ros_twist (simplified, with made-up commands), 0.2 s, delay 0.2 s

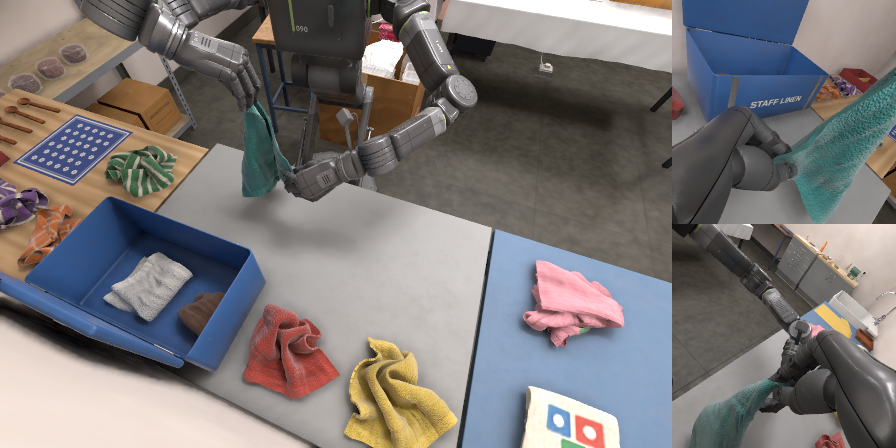R 538 -7 1141, -15 14 -98, -21 96 17, 0, tips 13 41 125, 21 52 126, 4 52 126, -13 48 121, -28 49 110. L 554 61 949, -38 -75 -54, -89 45 0, 0, tips 15 -39 126, 20 -52 126, 3 -51 126, -12 -47 122, -27 -48 110. Base. Camera 1020 290 1514, -53 -13 -84, -23 97 0

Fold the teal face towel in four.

right_twist: {linear: {x: -0.004, y: 0.010, z: -0.014}, angular: {x: 0.03, y: -0.04, z: -0.62}}
right_gripper: {position: 0.000}
right_thumb: {thumb_x: 0.000, thumb_y: 0.000, thumb_z: 0.000}
right_index: {index_x: 0.000, index_y: 0.000, index_z: 0.000}
right_middle: {middle_x: 0.000, middle_y: 0.000, middle_z: 0.000}
right_ring: {ring_x: 0.000, ring_y: 0.000, ring_z: 0.000}
right_little: {little_x: 0.000, little_y: 0.000, little_z: 0.000}
left_twist: {linear: {x: 0.002, y: 0.055, z: 0.019}, angular: {x: 0.21, y: -0.19, z: 0.03}}
left_gripper: {position: 0.000}
left_thumb: {thumb_x: 0.000, thumb_y: 0.000, thumb_z: 0.000}
left_index: {index_x: 0.000, index_y: 0.000, index_z: 0.000}
left_middle: {middle_x: 0.000, middle_y: 0.000, middle_z: 0.000}
left_ring: {ring_x: 0.000, ring_y: 0.000, ring_z: 0.000}
left_little: {little_x: 0.000, little_y: 0.000, little_z: 0.000}
cmd_vel: {linear: {x: 0.000, y: 0.000}, angular: {z: 0.00}}
